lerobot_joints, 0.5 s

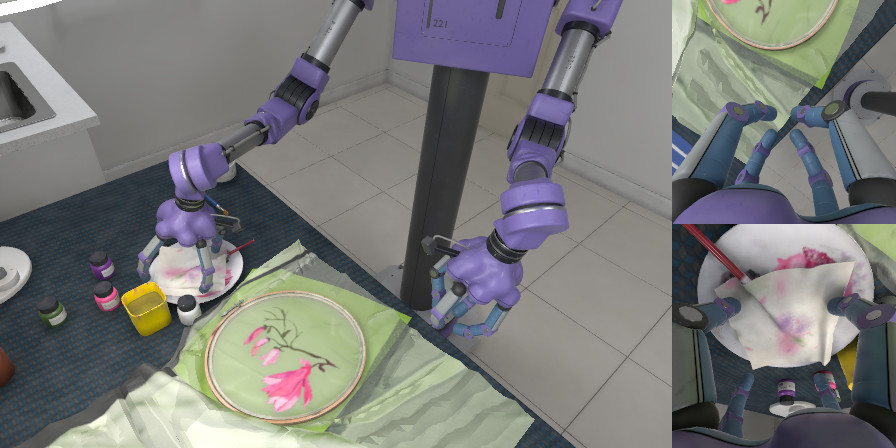R joints 28 20 70 40 -112 55, 647 -513 41, 8 -26 -96, 88 -43 19, 159, tips 0 -89 179, 89 0 179, 0 89 179, -89 0 179. L joints 38 -9 72 59 -133 113, 690 100 145, 6 -29 -96, -56 -80 21, 35, tips 0 27 179, 27 0 179, 0 -27 179, -26 0 179. Camera 1280 70 844, -72 -23 -66, -32 95 1
{"right_j1.pos": 27.6, "right_j2.pos": 19.9, "right_j3.pos": 69.6, "right_j4.pos": 39.6, "right_j5.pos": -111.7, "right_j6.pos": 55.4, "right_grip.pos": 81, "right_thumb_x.pos": 0.0, "right_thumb_y.pos": -89.3, "right_thumb_z.pos": 179.0, "right_index_x.pos": 89.5, "right_index_y.pos": 0.1, "right_index_z.pos": 178.9, "right_middle_x.pos": -0.3, "right_middle_y.pos": 89.2, "right_middle_z.pos": 178.9, "right_ring_x.pos": -89.2, "right_ring_y.pos": -0.1, "right_ring_z.pos": 178.8, "left_j1.pos": 37.6, "left_j2.pos": -8.9, "left_j3.pos": 72.2, "left_j4.pos": 58.6, "left_j5.pos": -132.9, "left_j6.pos": 113.1, "left_grip.pos": 18, "left_thumb_x.pos": 0.0, "left_thumb_y.pos": 27.3, "left_thumb_z.pos": 179.0, "left_index_x.pos": 26.9, "left_index_y.pos": -0.4, "left_index_z.pos": 179.2, "left_middle_x.pos": -0.1, "left_middle_y.pos": -27.0, "left_middle_z.pos": 178.9, "left_ring_x.pos": -26.3, "left_ring_y.pos": -0.2, "left_ring_z.pos": 178.9}

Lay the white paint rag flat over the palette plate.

{"right_j1.pos": 27.5, "right_j2.pos": 19.9, "right_j3.pos": 69.7, "right_j4.pos": 40.0, "right_j5.pos": -112.5, "right_j6.pos": 56.2, "right_grip.pos": 88, "right_thumb_x.pos": 0.0, "right_thumb_y.pos": -97.0, "right_thumb_z.pos": 178.9, "right_index_x.pos": 96.4, "right_index_y.pos": 0.1, "right_index_z.pos": 178.8, "right_middle_x.pos": -0.3, "right_middle_y.pos": 95.2, "right_middle_z.pos": 178.9, "right_ring_x.pos": -95.1, "right_ring_y.pos": -0.1, "right_ring_z.pos": 178.8, "left_j1.pos": 37.6, "left_j2.pos": -8.9, "left_j3.pos": 72.2, "left_j4.pos": 58.6, "left_j5.pos": -132.9, "left_j6.pos": 113.1, "left_grip.pos": 18, "left_thumb_x.pos": 0.0, "left_thumb_y.pos": 26.8, "left_thumb_z.pos": 178.8, "left_index_x.pos": 27.3, "left_index_y.pos": 0.0, "left_index_z.pos": 178.9, "left_middle_x.pos": -0.1, "left_middle_y.pos": -26.6, "left_middle_z.pos": 178.9, "left_ring_x.pos": -26.2, "left_ring_y.pos": -0.1, "left_ring_z.pos": 178.5}
